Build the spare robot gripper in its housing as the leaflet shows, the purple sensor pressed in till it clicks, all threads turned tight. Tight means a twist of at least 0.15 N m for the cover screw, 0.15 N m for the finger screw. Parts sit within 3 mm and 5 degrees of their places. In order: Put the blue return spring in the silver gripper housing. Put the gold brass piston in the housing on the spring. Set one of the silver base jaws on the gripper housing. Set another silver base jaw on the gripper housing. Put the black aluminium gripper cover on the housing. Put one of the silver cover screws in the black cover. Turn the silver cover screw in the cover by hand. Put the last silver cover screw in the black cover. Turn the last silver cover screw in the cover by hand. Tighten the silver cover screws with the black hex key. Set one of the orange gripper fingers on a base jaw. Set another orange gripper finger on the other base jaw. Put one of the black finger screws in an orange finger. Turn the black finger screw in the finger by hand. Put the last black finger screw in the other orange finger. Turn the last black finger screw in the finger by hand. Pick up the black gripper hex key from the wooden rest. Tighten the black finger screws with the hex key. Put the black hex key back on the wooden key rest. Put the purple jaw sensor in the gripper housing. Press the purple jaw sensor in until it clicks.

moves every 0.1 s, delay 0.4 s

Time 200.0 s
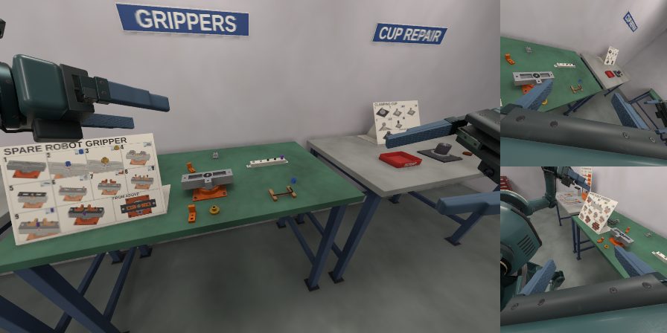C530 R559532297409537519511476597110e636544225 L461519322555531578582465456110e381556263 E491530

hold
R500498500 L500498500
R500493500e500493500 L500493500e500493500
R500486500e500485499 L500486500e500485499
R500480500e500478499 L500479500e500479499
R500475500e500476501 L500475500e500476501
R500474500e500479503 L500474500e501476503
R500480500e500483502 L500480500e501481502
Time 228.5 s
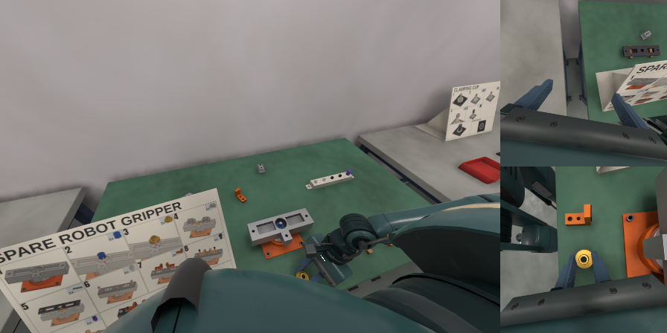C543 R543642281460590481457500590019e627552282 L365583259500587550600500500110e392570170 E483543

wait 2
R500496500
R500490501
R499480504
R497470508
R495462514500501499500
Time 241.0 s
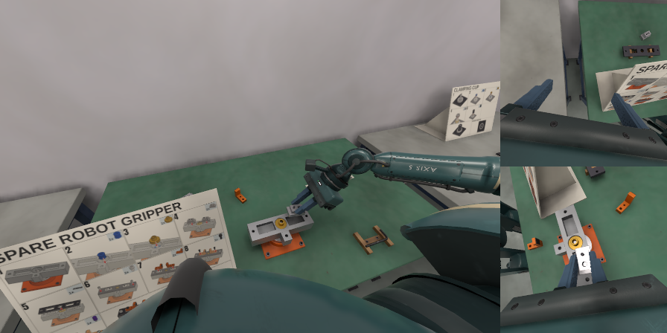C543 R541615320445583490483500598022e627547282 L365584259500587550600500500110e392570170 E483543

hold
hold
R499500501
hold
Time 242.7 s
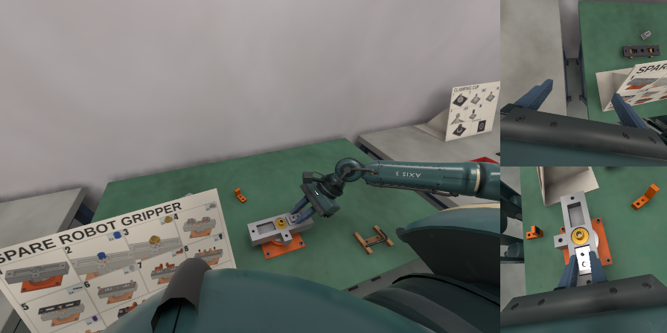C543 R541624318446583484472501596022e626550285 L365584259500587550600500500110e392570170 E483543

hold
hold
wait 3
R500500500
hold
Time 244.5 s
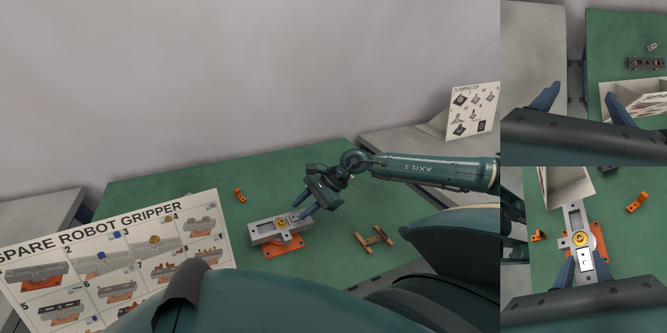C543 R543615319446583486476501597034e627547283 L359584272497588548600499507083e382560178 E483543

R521487524500517498500 L536500544499492500500e490461549
R521487524500517499500 L536501543498492500496
R521486524500517499500 L537504542498492499500
R520486523500516498500 L537507540499492499500
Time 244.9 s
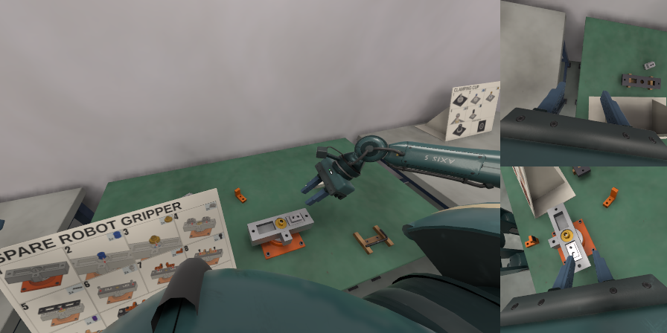C543 R549608328446584498496500600034e630544278 L368584292492589544598499519066e374546193 E483543

R518488520500514498500 L537514536499493499500
R516490517500513498500 L538520532499493499500
R511493512500509499500 L538525529499492499500
R507495508500506499500 L538529527499492499500e520496554
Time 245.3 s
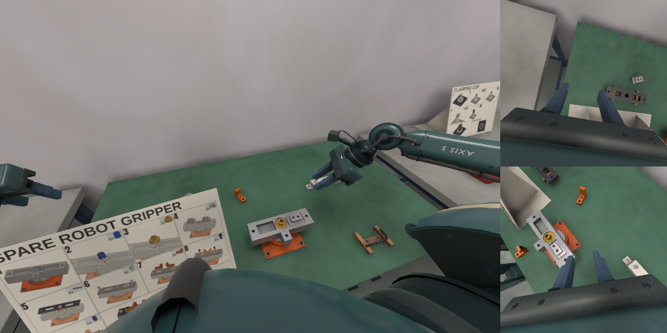C543 R559602338449585511522500598034e631542274 L383584310487591540595500531054e371530216 E483543

R504498504 L538531527499492499500
L538531526499492499500
L539531526499492498500
R499500500 L539532526498492498500
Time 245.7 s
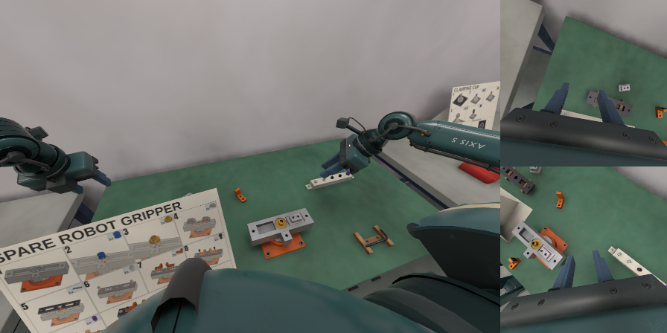C543 R566597345454587520540500592034e631541273 L401594326483592536590500544054e379523245 E483543

L538532526498492499500
L538531525499492499500e537520539
L536531524499493499500e538521534
L533531522499493499500e538523529
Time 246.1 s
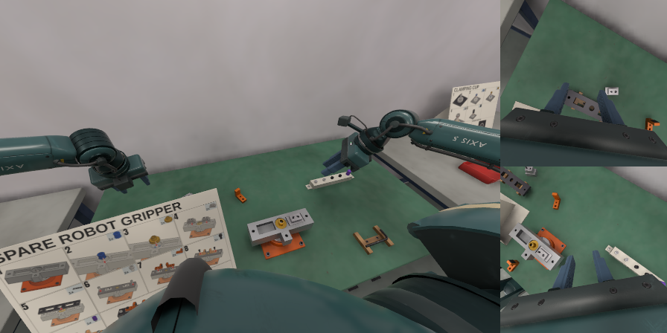C543 R566597346455587521541500591034e631541273 L418608337481593531584499554054e391529266 E483543

L526530517499494499500
L518527512499495499500
L510520507499496499500
L504514503500497499500
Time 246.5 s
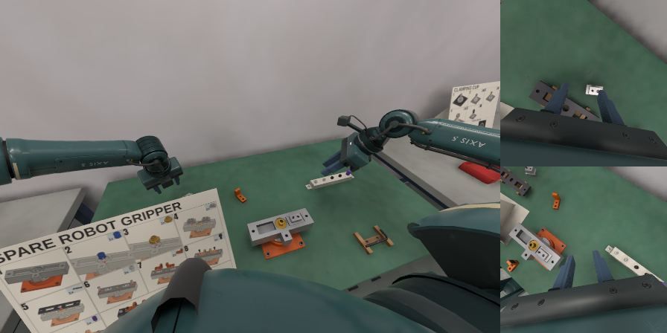C543 R566597346455587521541499591034e631541273 L434622348478594526577500564054e407538281 E483543

L501507501
hold
L500500500
hold
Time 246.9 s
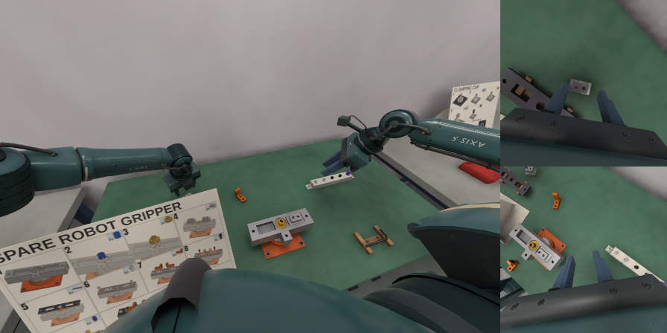C543 R566597346455587521541500591034e631541273 L441632353478595523572500569054e415546286 E483543

hold
hold
L499500500
hold
L499500501
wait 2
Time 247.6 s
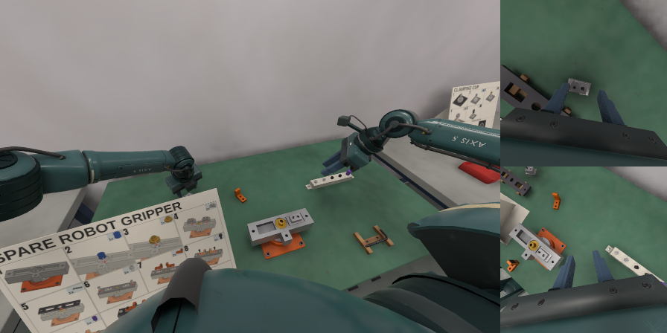C543 R566597346455587521541500591034e631541273 L441633353478595523572500569054e415546286 E483543

hold
L499502499
L498505498
L497509497500501501500
L497511497
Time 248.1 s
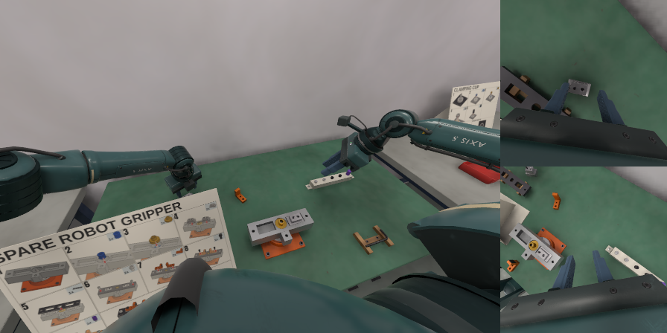C543 R566597346455587521541500591034e631541273 L441633353478595523572500569054e415546286 E483543

L498512498500501500500
L498512499
L499510499
L500506499
